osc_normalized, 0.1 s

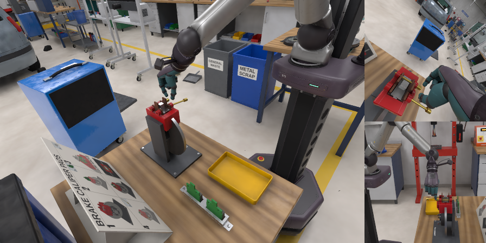R 583 -235 1067, 2 0 -100, 14 -99 0, 10, tips 15 29 124, 15 64 125, 7 43 74, -10 41 66, -22 39 59. Base. Camera 905 360 1450, -42 -68 -61, -81 58 -10

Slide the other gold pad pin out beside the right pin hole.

[0.001, -0.001, -0.019, -0.003, 0.004, 0.001, 0.80, 0.000, 0.000, 0.000, 0.000, 0.000, 0.000, 0.000, 0.000, 0.000, 0.000, 0.000, 0.000, 0.000, 0.000, 0.000, 0.000, 0.000, 0.000]
